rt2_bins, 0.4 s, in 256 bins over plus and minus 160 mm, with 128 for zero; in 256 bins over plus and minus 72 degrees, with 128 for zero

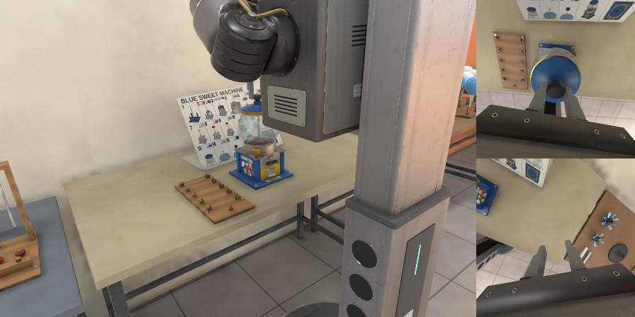R 424 -400 381, 19 -8 -98, 67 -72 19, 37. L 406 -12 295, 0 0 -100, -14 -99 0, 33. Base. Camera -448 605 497, 79 -49 -37, -55 -84 -7

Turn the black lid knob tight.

0 128 128 128 128 128 128 169 128 128 129 128 128 49 255 128 128 128
